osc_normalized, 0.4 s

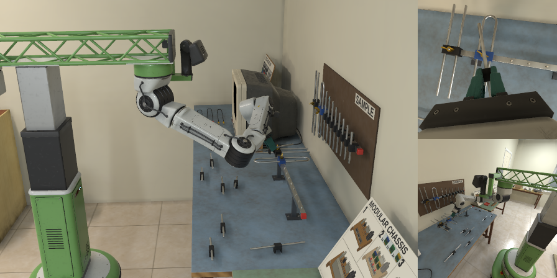R 806 236 195, 46 18 -87, 36 -93 0, 17. Base. Camera 540 -1680 978, -1 93 -36, 100 0 -2

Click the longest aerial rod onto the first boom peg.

[0.281, -0.293, -0.122, -0.008, -0.002, -0.402, 0.81, 0.000, 0.000, 0.000]
